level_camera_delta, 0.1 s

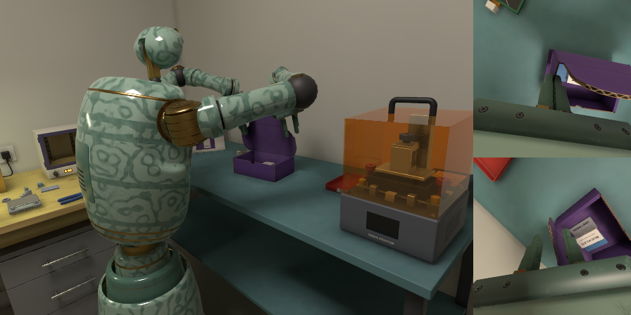R 196 248 1144, 18 97 14, -94 21 -28, 34. L 16 265 1288, 24 94 25, 72 1 -69, 2. Base. Camera 435, -2 28 96, 100 7 0

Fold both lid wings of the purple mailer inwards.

R502514504500500500484 L500499500500500500499 B500500500
